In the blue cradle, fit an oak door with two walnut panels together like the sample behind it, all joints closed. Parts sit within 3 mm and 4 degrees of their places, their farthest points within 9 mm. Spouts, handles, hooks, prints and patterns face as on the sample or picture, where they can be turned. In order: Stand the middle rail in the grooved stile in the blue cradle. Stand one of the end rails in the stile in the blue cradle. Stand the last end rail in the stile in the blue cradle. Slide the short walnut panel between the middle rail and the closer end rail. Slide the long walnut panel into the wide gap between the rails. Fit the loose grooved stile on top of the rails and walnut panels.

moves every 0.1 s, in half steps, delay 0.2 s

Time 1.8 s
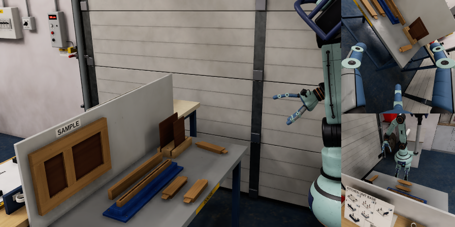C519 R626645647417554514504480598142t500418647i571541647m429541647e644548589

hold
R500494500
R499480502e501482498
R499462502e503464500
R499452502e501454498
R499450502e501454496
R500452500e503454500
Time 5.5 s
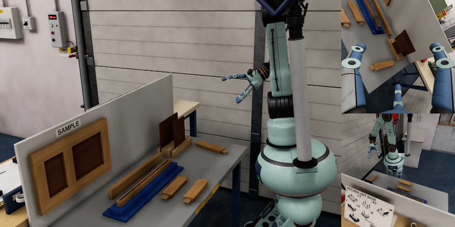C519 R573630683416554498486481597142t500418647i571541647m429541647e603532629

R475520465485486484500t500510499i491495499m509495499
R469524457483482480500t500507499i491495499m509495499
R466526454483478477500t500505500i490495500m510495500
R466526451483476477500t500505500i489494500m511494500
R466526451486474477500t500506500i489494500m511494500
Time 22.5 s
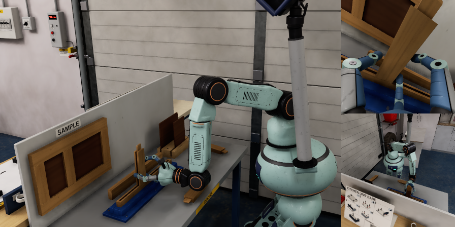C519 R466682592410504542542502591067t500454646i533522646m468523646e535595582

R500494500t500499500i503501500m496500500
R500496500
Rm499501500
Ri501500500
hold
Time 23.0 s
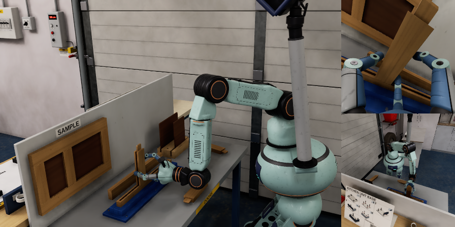C519 R466681592410504542542502591072t500456646i538522647m462522647e535594582

hold
R508500497
R517500493
R526500491504498495500
R535502494508498491500
R534502501513496482500
R530502511518494476500
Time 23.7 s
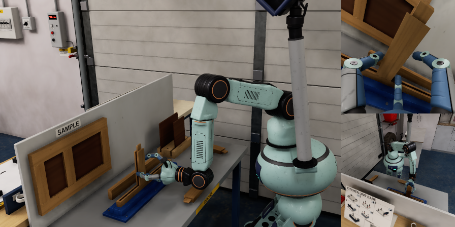C519 R470681591409505542542500591073t500456646i538522647m462522647e537593580

R526504522521494473500
R522506527522494472500
R520506531522494472500
R520508531521494470500
R520508531521494470500
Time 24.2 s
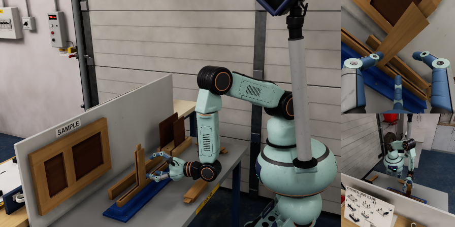C519 R478682595410517539535476591073t500456646i538522647m462522647e539585583

R519506533524492470500
R521506534524492470500
R521506534521492470500t500497500i503501500m497501500
R522508535521490470500
R521508537521490470500
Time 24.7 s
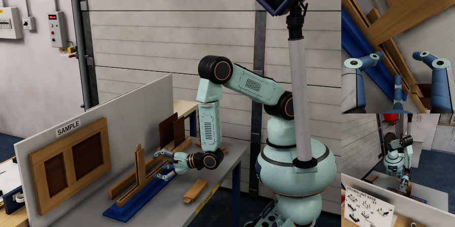C519 R484685605415535538516447584073t500456646i538522647m462522647e541576592

R521506537519490472500i501501500m499501500
R524506537519488472500
R524506537521486470500
R522506538519486472500
R524506540518486471500
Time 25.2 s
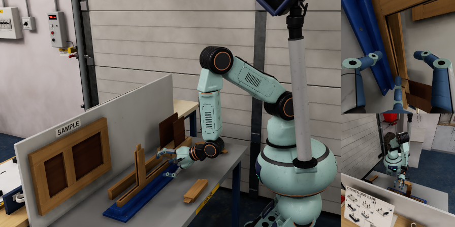C519 R490687614421549538493432573078t500453646i541523647m459523647e542570599

R524506540518486471500
R527506539518486471500
R527508539517484472500
R527506539515482471500
R528506541515482471500
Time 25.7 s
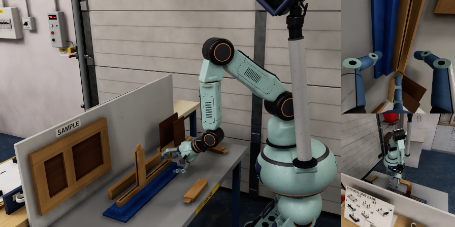C519 R497689625431562537464426557078t500453646i541524647m459524647e545564608

R528504541515482471500
R530506542514480472500
R531506541512480471500
R532506542512480471500
R532504542511478472500
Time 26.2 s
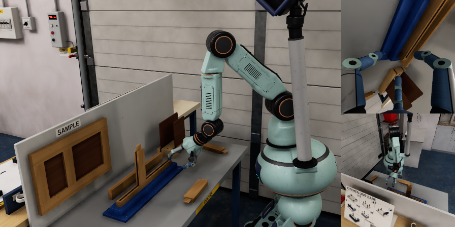C519 R505691636443574536436433537078t500453646i541524647m459524647e549558618

R535504542508476473500
R535504542508476473500
R535504542508476473500
R538502542507474474500
R538502542504474474500
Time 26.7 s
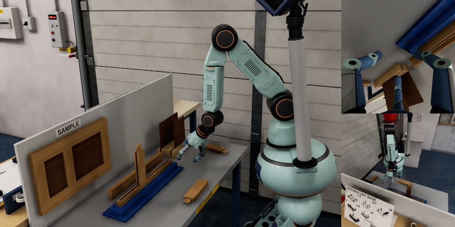C519 R515693647456584532415450515078t500453646i541524647m459524647e554554627

R539502540504474474500
R541502539504474474500
R542502540503472476500
R542500540500472476500
R546500538499472477500
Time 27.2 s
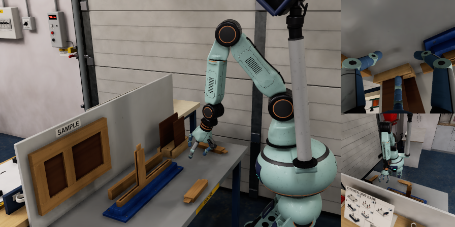C519 R526693658470592527405472489078t500453646i541524647m459524647e560551636

R548500537497470479500
R548498537497470479500
R548498537496470480500
R550498534493470481500
R553500533492468482500
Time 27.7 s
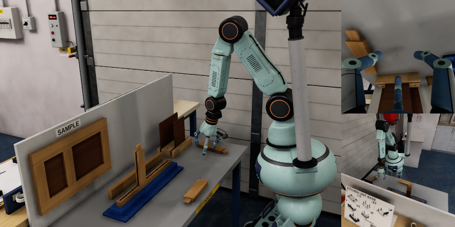C519 R539693668483597518408492462078t500453646i541524647m459524647e566548644

R554500532490468484500
R557500532489468485500
R549500530489470488500
R543500524491474489500
R531502519494482492500
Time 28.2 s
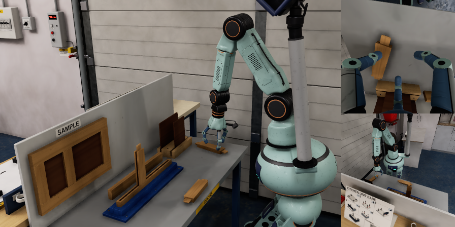C519 R553692677495600507423500436078t500453646i541524647m459524647e572547651

R518502513495488496500
R508502507497494497500
hold
hold
hold
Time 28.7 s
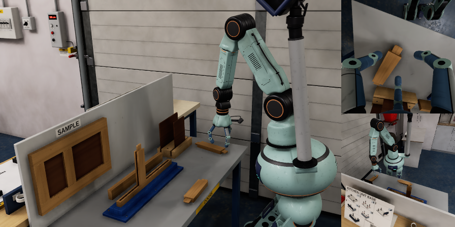C519 R560692681500600500434500425078t500453646i541524647m459524647e574548656

R492508506
R480518514
R468532525
R459542531
R462546531t500507499i491495499m509495499
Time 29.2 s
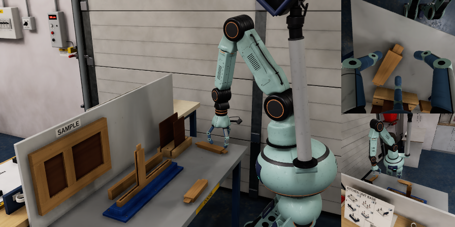C519 R558694683500600500434500425078t500453646i541524647m459524647e572550658

R473542524t500503500i497498500m503498500
R485530514t500510499i488493498m512493498
R492518506t500499500i502501500m498501500
Rt500498501
R500502500t500496501i506503501
